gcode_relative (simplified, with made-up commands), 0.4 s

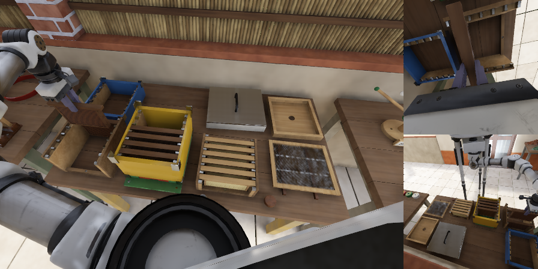R 798 301 245, 1 0 -100, -93 38 -1, 20. Base. Head -15 54. Camera 240 -18 709, 56 -15 -81, -26 -97 0

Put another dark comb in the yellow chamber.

G91 G1 X-17.2 Y-49.5 Z70.3 A0.0 B0.0 C0.0 S0.0
